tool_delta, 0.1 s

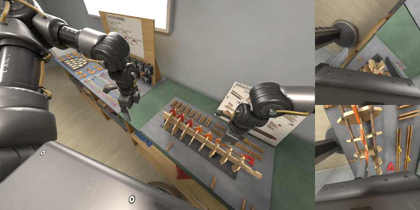R 327 505 226, 0 100 0, 64 0 77, 5. L -124 406 339, 0 100 0, 19 0 98, 110. Base. Camera 729, 0 74 68, 100 0 0

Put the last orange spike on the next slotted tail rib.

R500500512500500500495 L500500500 B500500500
